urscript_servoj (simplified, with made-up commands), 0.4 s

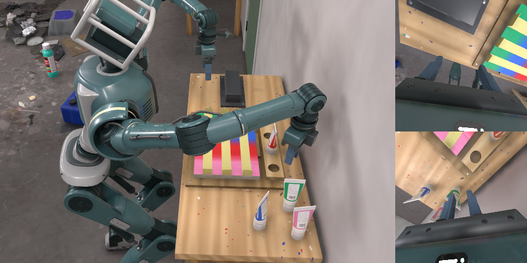R joints 127 39 -124 60 -59 100 -122, 535 -348 168, -5 4 -100, 68 73 0, 26. L joints 144 41 -119 116 -51 84 63, 356 160 151, 1 0 -100, 1 -100 0, 80. Torso joints 258. Base. Camera 172 -1145 957, 9 76 -64, 99 -11 1
right: servoj([2.2252, 0.6884, -2.1556, 1.0531, -1.0244, 1.7449, -2.1299])
right: rq_move(194)
left: servoj([2.5205, 0.7112, -2.0754, 2.0196, -0.8846, 1.4638, 1.0983])
left: rq_move(69)
set_torso([0.258])
set_base([0.000, 0.000, 0.0000])

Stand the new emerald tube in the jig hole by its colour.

right: servoj([2.2276, 0.7539, -2.1437, 1.0497, -1.1312, 1.7332, -2.4389])
